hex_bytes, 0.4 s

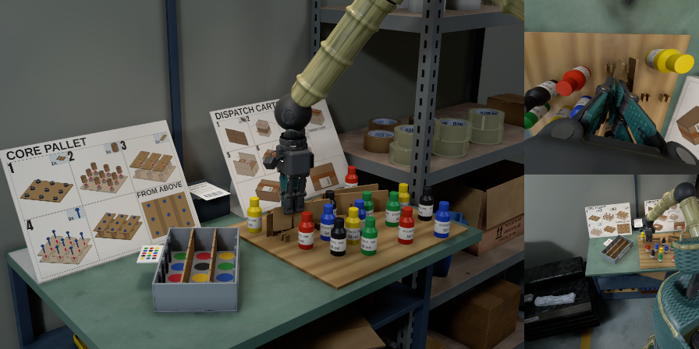R 71 579 1428, 1 100 0, -40 1 92, 3. Base. Camera 670, 0 33 94, 100 0 0

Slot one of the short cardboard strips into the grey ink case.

8837BA52C800800800FFF800800800
